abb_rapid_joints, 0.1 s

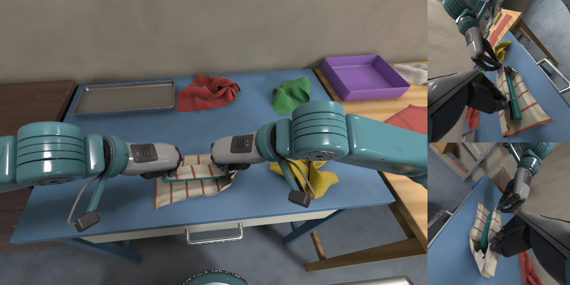R joints 60 43 -63 138 49 -69 8, 395 -58 862, 22 2 -97, 29 95 9, 0, tips 15 37 125, 22 48 125, 4 48 126. L joints 73 50 -76 140 51 -59 13, 393 73 863, 23 -2 -97, -28 96 -9, 0, tips 13 -37 125, 20 -49 125, 4 -49 125. Torso joints 218. Base. Head -6 54. Camera 179 -7 1261, 58 -6 -81, -10 -99 0
T_ROB_R: MoveAbsJ [60.4,43.4,-62.6,138.3,49.4,-68.9,7.5], vmax, fine, tool0;
T_ROB_R: g_MoveTo 0.0;
T_ROB_R: Set_thumb [14.6,37.2,124.7];
T_ROB_R: Set_index [21.6,48.2,125.0];
T_ROB_R: Set_middle [4.1,48.1,125.6];
T_ROB_L: MoveAbsJ [73.3,50.4,-76.3,139.5,50.5,-59.1,12.7], vmax, fine, tool0;
T_ROB_L: g_MoveTo 0.0;
T_ROB_L: Set_thumb [13.4,-36.8,125.3];
T_ROB_L: Set_index [19.8,-48.9,125.1];
T_ROB_L: Set_middle [4.0,-48.8,124.7];
Set_torso [218.0];
Set_base [0.0,0.0,0.0];
Set_head [-5.8,54.3];

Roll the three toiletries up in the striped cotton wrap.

T_ROB_R: Set_thumb [16.8,53.0,119.2];
T_ROB_R: Set_index [19.6,39.8,121.5];
T_ROB_R: Set_middle [4.9,42.6,122.6];
T_ROB_L: Set_thumb [16.4,-54.4,119.6];
T_ROB_L: Set_index [19.5,-38.0,120.9];
T_ROB_L: Set_middle [4.4,-45.5,123.1];
Set_base [0.1,0.1,0.0];
